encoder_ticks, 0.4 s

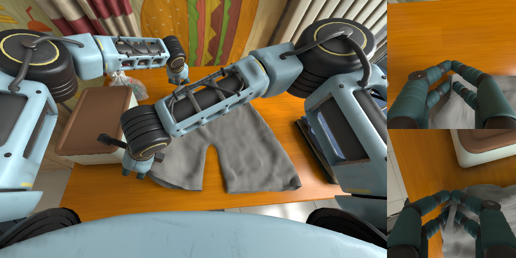R joints 102 -1 -98 115 83 -60 130, 261 161 126, 7 37 -93, 98 -19 0, 0, tips 19 -9 130, 19 7 129, -19 8 130, -19 -8 129. L joints 101 11 -119 67 83 -53 152, 664 63 93, 50 -1 -87, -1 -100 0, 0, tips 19 4 131, 19 -5 132, -19 -9 131, -19 8 130. Torso joints 599. Base. Head 0 58. Camera 123 1 534, 53 0 -85, 0 -100 0
3212,2041,934,3359,2996,1366,3531,0,19,-9,130,19,7,129,-19,8,130,-19,-8,129,3196,2178,698,2810,2993,1443,3781,0,19,4,131,19,-5,132,-19,-9,131,-19,8,130,599,0,0,2048,2048,2707

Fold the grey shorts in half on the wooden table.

3276,2113,999,3420,3090,1290,3592,0,19,5,122,19,-15,117,-19,-15,117,-19,14,117,3197,2178,699,2810,2993,1442,3781,0,19,-19,117,19,31,105,-19,24,109,-19,-22,110,599,0,0,2048,2049,2707
